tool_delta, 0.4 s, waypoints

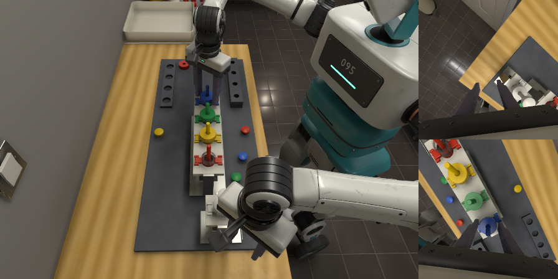R 4 611 652, 0 100 0, -81 0 59, 56. L 85 582 176, 0 100 0, -76 0 65, 50. Base. Camera 777, 1 79 61, 100 -2 0

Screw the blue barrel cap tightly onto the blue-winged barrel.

R500500499500500500485 L500500500
